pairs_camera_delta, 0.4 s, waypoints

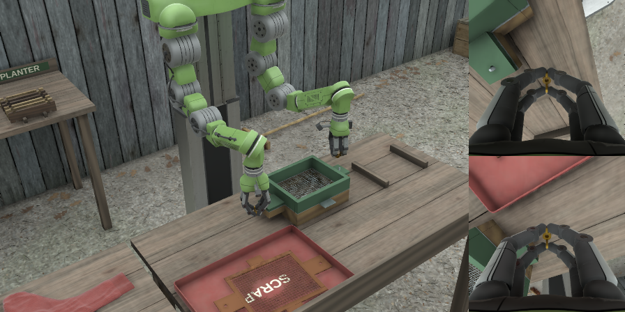R 70 179 1730, 5 85 52, -99 12 -10, 0, tips 19 -7 146, 18 8 146, -18 7 146, -18 -7 147. L 404 -15 2022, 5 85 52, -10 -52 85, 0, tips 18 7 147, 18 -8 147, -18 -7 146, -18 7 146. Base. Camera 1150, -5 -85 -52

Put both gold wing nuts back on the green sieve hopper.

R: position x=+29 y=-42 z=+24 rotation rx=-2.5 ry=-38.0 rz=-23.3 thumb thumb_x=+0 thumb_y=+11 thumb_z=-5 index index_x=+0 index_y=-16 index_z=-8 middle middle_x=+0 middle_y=-17 middle_z=-9 ring ring_x=+0 ring_y=+17 ring_z=-9 | L: position x=-5 y=+0 z=-50 rotation rx=-2.6 ry=-36.8 rz=-22.6 grip=+1 thumb thumb_x=+0 thumb_y=-11 thumb_z=-5 index index_x=+0 index_y=+16 index_z=-8 middle middle_x=+0 middle_y=+16 middle_z=-7 ring ring_x=+0 ring_y=-15 ring_z=-7 | base forward=+0 left=+0 turn_left=+0.0
